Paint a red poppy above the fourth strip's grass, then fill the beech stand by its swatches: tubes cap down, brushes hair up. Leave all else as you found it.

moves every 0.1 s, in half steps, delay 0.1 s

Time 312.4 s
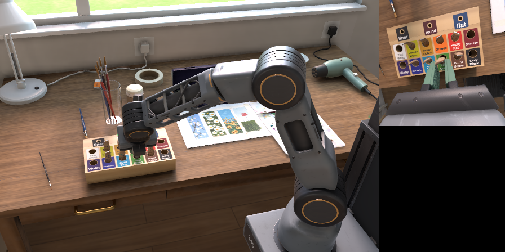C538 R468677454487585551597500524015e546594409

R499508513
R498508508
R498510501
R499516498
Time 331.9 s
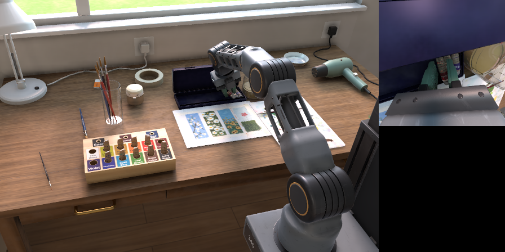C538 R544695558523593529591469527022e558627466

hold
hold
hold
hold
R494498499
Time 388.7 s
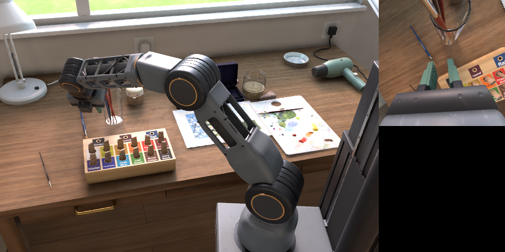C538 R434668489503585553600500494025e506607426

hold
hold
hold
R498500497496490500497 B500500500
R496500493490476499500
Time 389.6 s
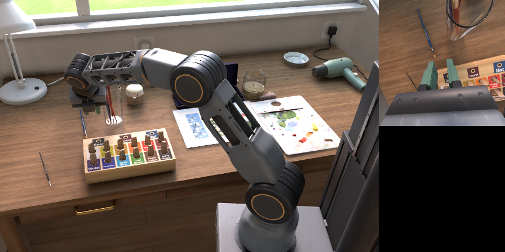C538 R432668486489591540596499528022e510604426

R495496489476434489500
R499498491479434485500
R503498493479434483500
R507498496483434480500
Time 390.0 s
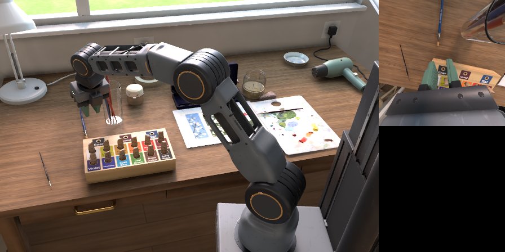C538 R432668484484597518572499569022e510607431

R506498498484432479500
R506498498488432477500
R507498500490434478500
R510496501494434476500
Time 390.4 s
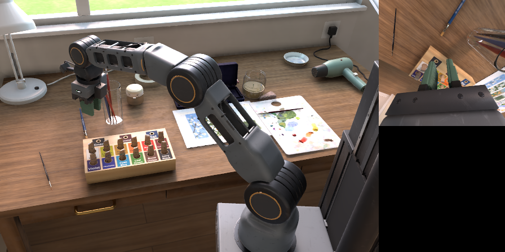C538 R433667483495600502531500595022e505614435

R509496503498434475500
R509496503501434476500
R509496503503434475500
R508494505505434475500
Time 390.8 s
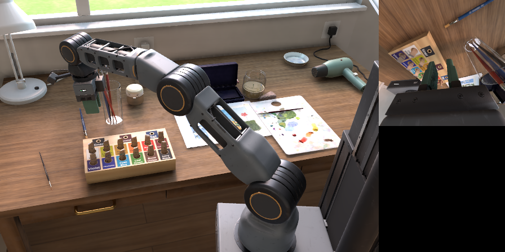C538 R435666484512599503483499599022e500621437

R505494504509434477500
R506488506512434478500
R503486505515434479500
R498484508517434482500
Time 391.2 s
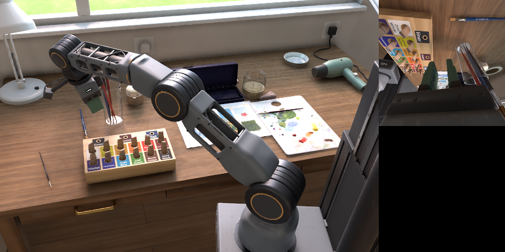C538 R436664485524595519439500579022e498620433

R491488515519434485500
R481496529522434486500
R464510544523434488500
R453520556523434492500
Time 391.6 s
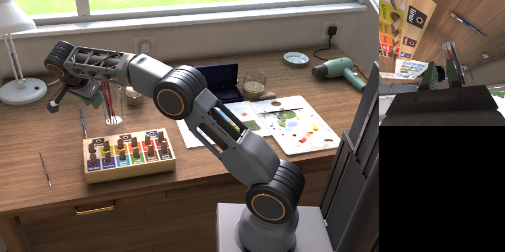C538 R434663489520588543409500542022e499617430

R449528564523434495500
R447528565523434499500
R446528564523436502500
R450526559522440505500
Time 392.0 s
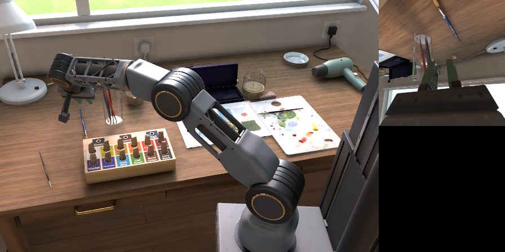C538 R423668503497578562400500495022e498619432

R463520546518454505500
R477514527510470505500
R487506513505486504500
hold
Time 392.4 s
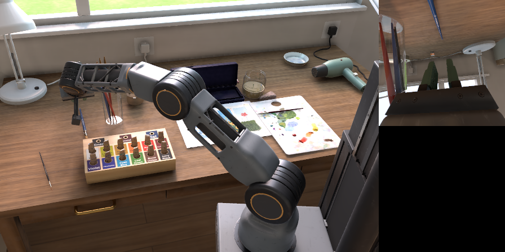C538 R416672511476571566406501466022e499620435

hold
hold
R504520500500500500496
R506542498
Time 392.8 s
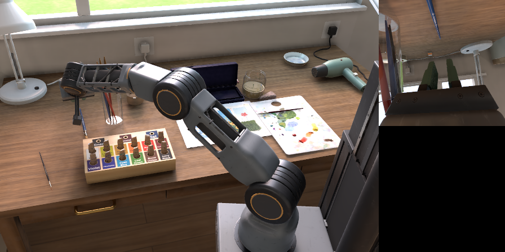C538 R416673511476571567406500465022e499620435

R503556498500502500500
R502560499
R500562500
R502562499
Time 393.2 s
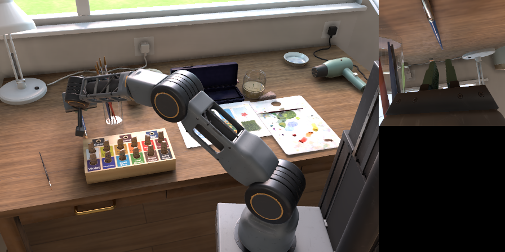C538 R416686511476571567406500466018e497624436

R500556500
R499550498
R500538500
R502524499
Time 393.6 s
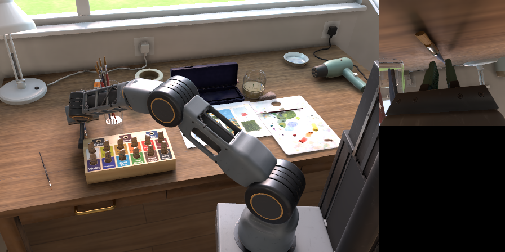C538 R416696511476571567406500466018e495628437

R500510500
hold
hold
R500508500499500498482
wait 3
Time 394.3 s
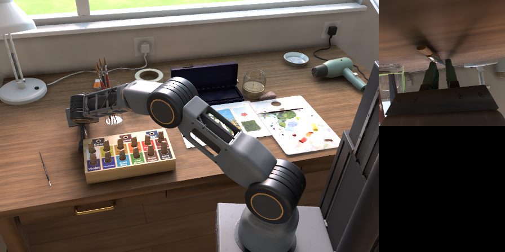C538 R416696511476570567406500466014e495628437

hold
hold
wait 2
R503492501
R502474496499502498500
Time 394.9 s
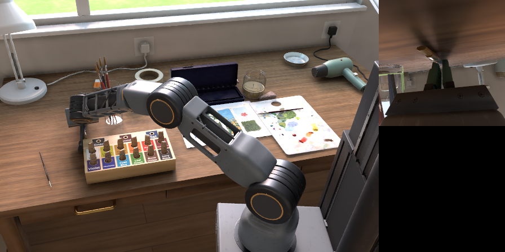C538 R416696510476570567406500466007e495628437

R496450472500516500500
R491436442503532501500
R490434418503546501500
R493432409502554499500
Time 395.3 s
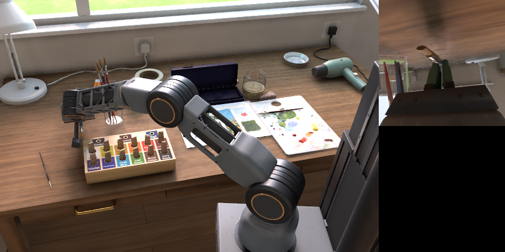C538 R415686503486570570402500481007e493625430

R505436409494556499500
R523438414487556501500
R545442430476556504500
R561444439468556509500
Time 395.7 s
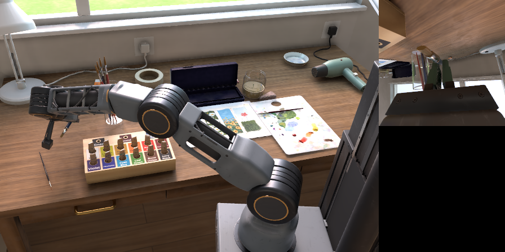C538 R418673484512574566402499520007e491624424

R575448447461556513500
R583446451460554519500
R584446453460554523500
R582446454462556527500
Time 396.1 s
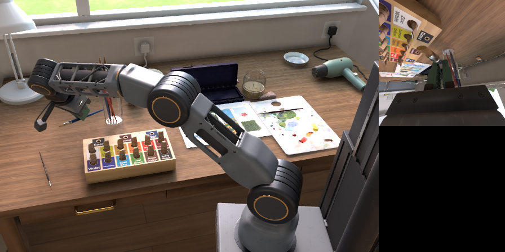C538 R433662473523590536417499556007e502610424

R577452460466556529500
R571456466470556531500
R562462474474556533500
R555468481480558535500
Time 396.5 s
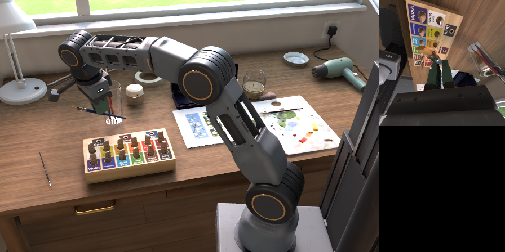C538 R448653466510599507445499584007e520597421

R547476491484560534500
R540482500490560535500
R534488509494560535500
R531492515497560533500
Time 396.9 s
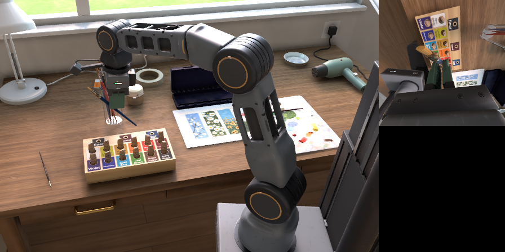C538 R458648464484599499486499599007e536589416

R530496521502562532500
R531498523505562530500
R532500524508562528500
R533502529512562526500
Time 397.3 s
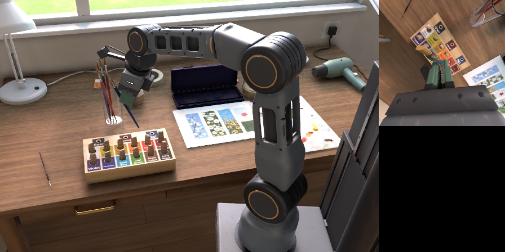C538 R464647469464592512531500595007e547586408

R534506530514564522500
R534508530516564521500
R533510529516564518500
R531512525516562514500
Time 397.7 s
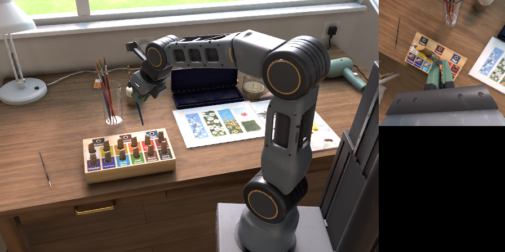C538 R471649475461583539570500571007e554585403

R527514523518562510500
R523516521520560509500
R515524516517548508500
R509534511510532505500
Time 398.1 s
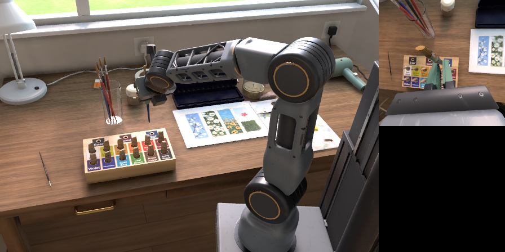C538 R477652480476574562593500536007e553586403

R505534504506518501500
R503528501
R502518499
R500508500
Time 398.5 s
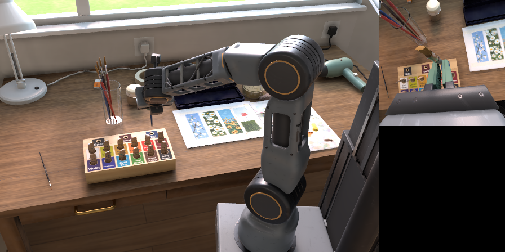C538 R478659481483572567597500525007e550586405

hold
hold
R501506497
R501512494
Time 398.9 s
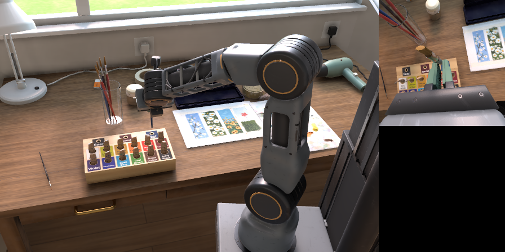C538 R478659480483572567597500525007e550586405

R500516493
R499516491
R499514498
R499510506
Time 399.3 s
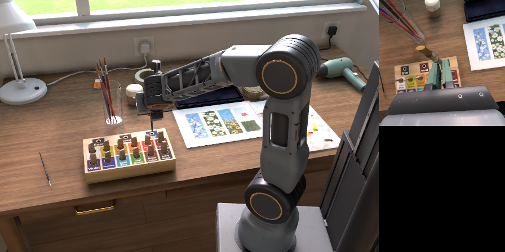C538 R478663479483572567597500525007e549586406

R499508510
R499508510
R499510506
R499512498
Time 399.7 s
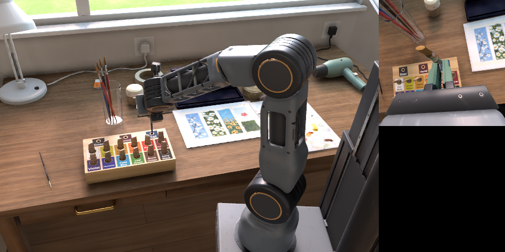C538 R477664481483572567597500525007e547586407

R500514496
R501514497
R502522499
R502534499
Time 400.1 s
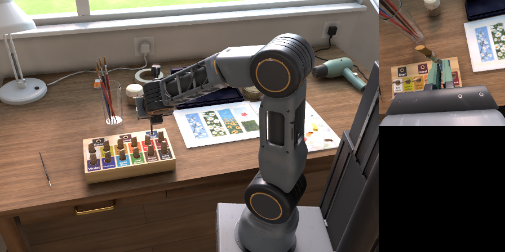C538 R477666480482571568597500525007e546586407

R502540499
R501536497497500499500
hold
R500516500
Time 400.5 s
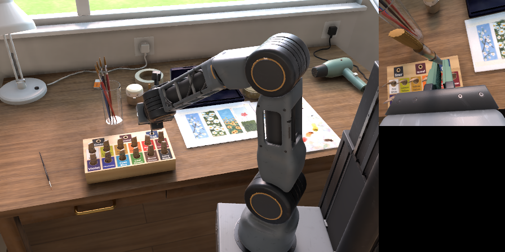C538 R477671480482571568597500525007e544587409

hold
hold
R500504500
R500498500
R501484502
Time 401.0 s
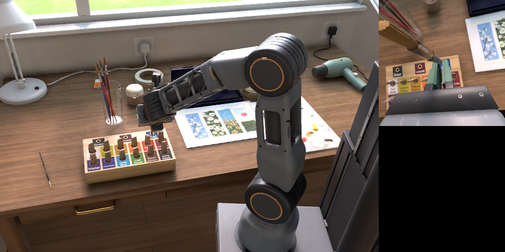C538 R477671480482571568597500525006e544587409

R501472502
R500472500
R500482500
R500492500
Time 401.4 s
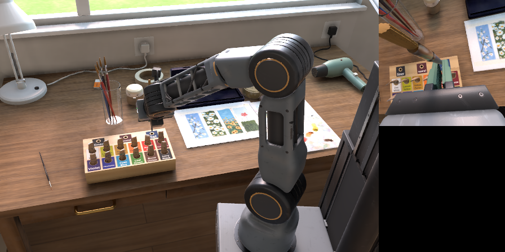C538 R477667480482572567597500525006e547586407

hold
hold
R500508500
R500518500503500501500
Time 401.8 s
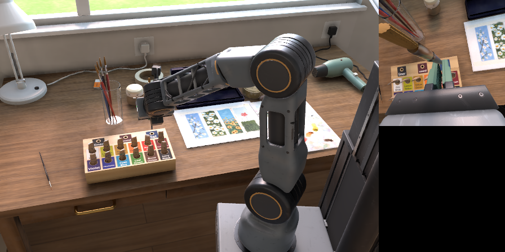C538 R478667480482572567597500525006e547586407

R501522502
R501522502503500501500
R499516506
R498510511
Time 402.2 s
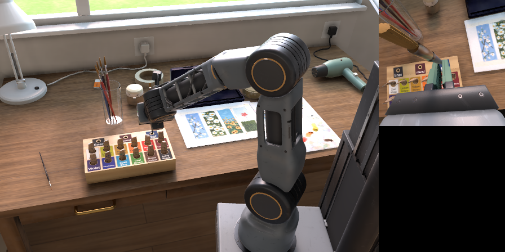C538 R478671481482570569597500525006e544587409

R499508513
R499508513
R499510506
R500512500
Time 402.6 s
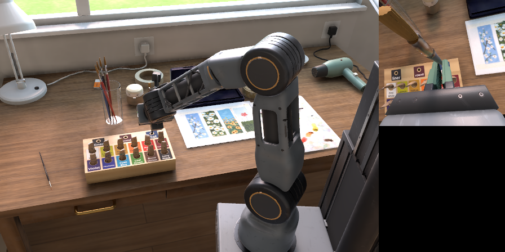C538 R477673483482571569597500525006e542587410

R501514494
R501512494
hold
hold
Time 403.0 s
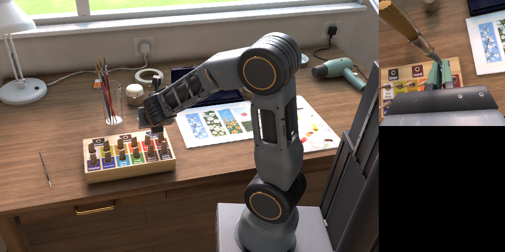C538 R477675482482570569597500525006e541587411

R500500500
hold
R500500500500500500520
hold
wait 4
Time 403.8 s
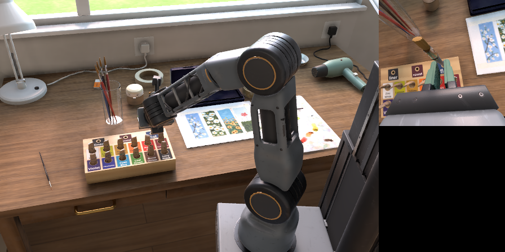C538 R477675482482570569597500525021e541587411

hold
hold
R501500497
R502498489
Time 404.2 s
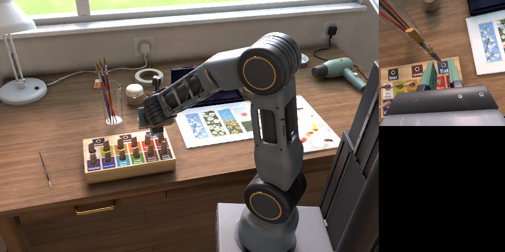C538 R477675482482570569597500525026e542587411

R506494480
R519490466497500499500
R534488457492500498496
R564496456477500494500
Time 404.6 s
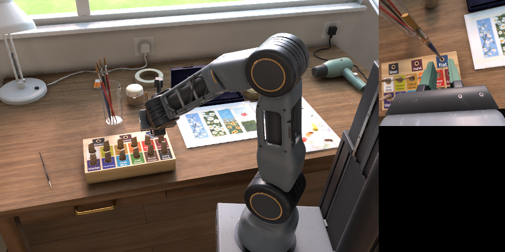C538 R481673475482572567597500525026e548586406

R590508463462502489500
R607516471455500489500
R612518475451498487500
R613518484451494487500
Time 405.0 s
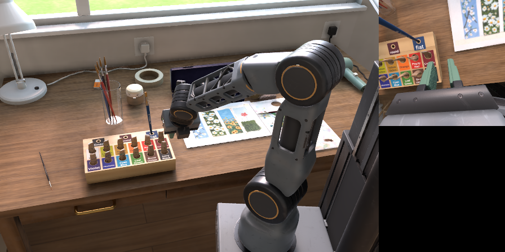C538 R502676469489590543597500526026e560586397

R612516492451488484500
R612516504451482484500
R611516517453474483500
R611516531455466482500
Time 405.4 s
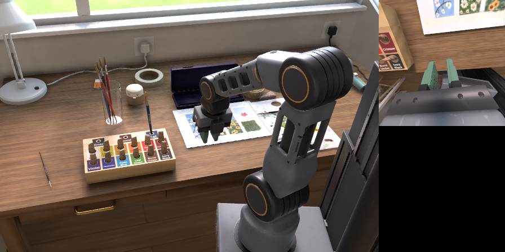C538 R526679469496599509592500538022e557586398

R611516543457460478500
R611516550461456473500
R611516554464454471500
R609514558466454470500
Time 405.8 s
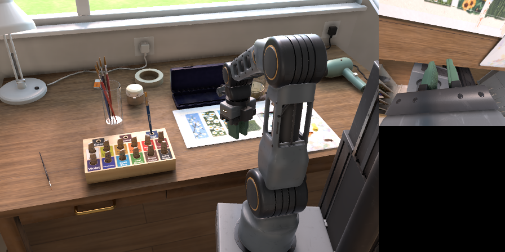C538 R549682479515597483576500565022e553587417

R608514564469452467500
R601514571477450467500
R592512579482446469500
R580510587486444471500
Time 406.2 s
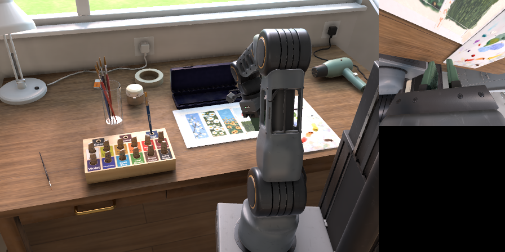C538 R569685493543587476549500587022e553593435

R572510596490440473500
R560512604495438477500
R549512609499434479500
R542510609500436481500
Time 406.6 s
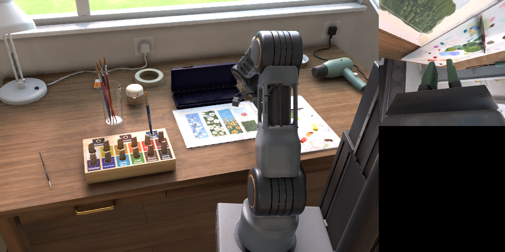C538 R582687513563577495507500600022e553600447

R537508602502440484500
R528508580502454489500
R518506553505468492500
R510502527504482495500
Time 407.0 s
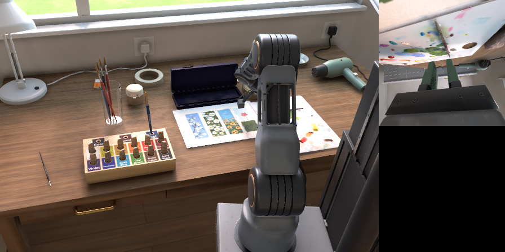C538 R588689530568571518474500597022e554604452

hold
R501500502
R500500500500500500500
hold
R500502500500500500496
R502518503
